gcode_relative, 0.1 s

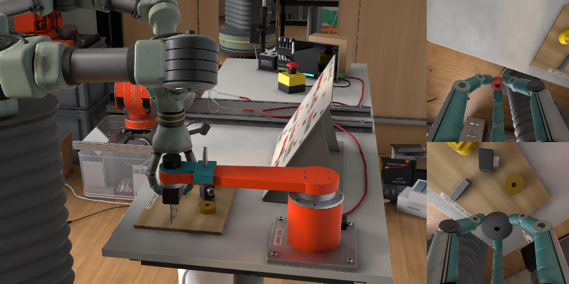R 388 -277 83, 0 0 -100, -54 -84 0, 50, tips 0 -33 146, 26 15 146, -30 18 146. L 580 19 169, 0 0 -100, 0 -100 0, 21, tips 0 18 146, 16 -9 146, -16 -9 146. Base. Camera -361 -1359 723, 58 72 -38, 78 -63 -1

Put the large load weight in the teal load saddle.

T1 G91 G1 X0.0 Y0.4 Z24.7 A0.1 B-0.1 C3.4 S34.9
T2 G91 G1 X0.0 Y0.0 Z0.0 A0.0 B0.0 C0.0 S6.1
